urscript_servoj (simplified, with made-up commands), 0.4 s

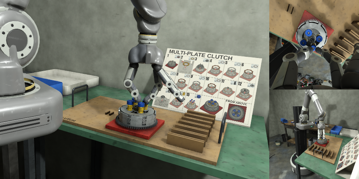R joints -15 15 -15 124 -7 47 23, 484 9 132, 0 0 -100, 78 -63 0, 6, tips 0 -16 176, 30 125 157, 0 14 178, -30 122 159. Torso joints 781. Camera -69 -545 360, 66 71 -25, 74 -66 7
servoj([-0.2548, 0.2662, -0.2556, 2.1720, -0.1162, 0.8283, 0.3974])
rq_move(244)
set_thumb([0.000, -0.016, 0.176])
set_index([0.030, 0.125, 0.157])
set_middle([0.000, 0.014, 0.178])
set_ring([-0.030, 0.122, 0.159])
set_torso([0.781])

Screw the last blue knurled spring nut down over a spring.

servoj([-0.1192, 0.2610, -0.1005, 2.1709, -0.1752, 0.8236, -0.3754])
set_index([0.030, 0.125, 0.156])
set_ring([-0.030, 0.125, 0.157])
